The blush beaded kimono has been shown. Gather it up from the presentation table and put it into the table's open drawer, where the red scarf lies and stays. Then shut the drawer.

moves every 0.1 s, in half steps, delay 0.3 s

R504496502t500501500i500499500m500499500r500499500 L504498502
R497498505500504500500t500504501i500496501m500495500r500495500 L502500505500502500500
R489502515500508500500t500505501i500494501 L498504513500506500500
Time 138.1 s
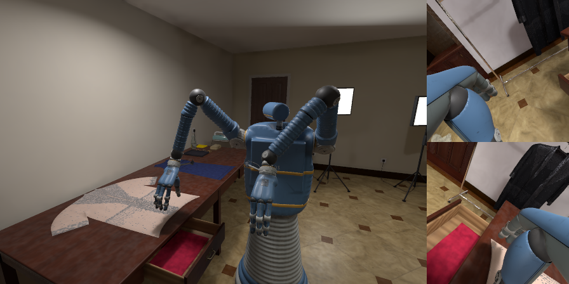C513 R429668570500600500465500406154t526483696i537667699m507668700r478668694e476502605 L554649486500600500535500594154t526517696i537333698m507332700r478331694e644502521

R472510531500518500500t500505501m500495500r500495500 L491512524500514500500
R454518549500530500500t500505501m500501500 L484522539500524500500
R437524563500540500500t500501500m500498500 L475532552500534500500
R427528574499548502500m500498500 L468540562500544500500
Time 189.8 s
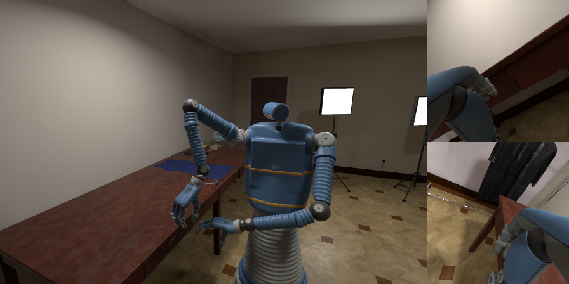C513 R461681531500600500427500431048t526538698i537612700m507612699r478612693e465517600 L492737572447584515580555476154t526518696i537333698m507332700r478331694e650660521

hold
hold
hold
hold
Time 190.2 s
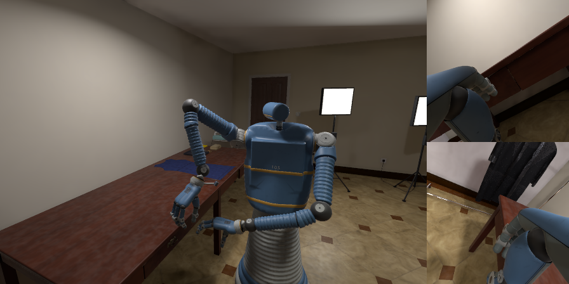C513 R461681531500600500427500431048t526538698i537612700m507612699r478612693e465517600 L494737572448584516580554476154t526518696i537333698m507332700r478331694e650659520

hold
hold
hold
hold
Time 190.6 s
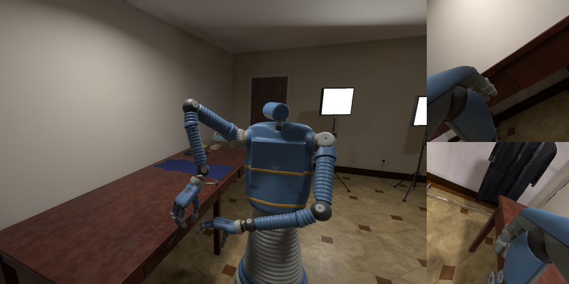C513 R461681531500600500427500431048t526538698i537612700m507612699r478612693e465517600 L494737572448584516580554476154t526518696i537333698m507332700r478331694e650659520

hold
hold
hold
hold
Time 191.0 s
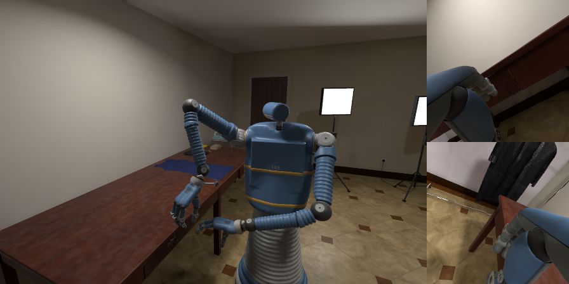C513 R461681531500600500427500431048t526538698i537612700m507612699r478612693e465517600 L494737572448584516580554476154t526518696i537333698m507332700r478331694e650659520

done
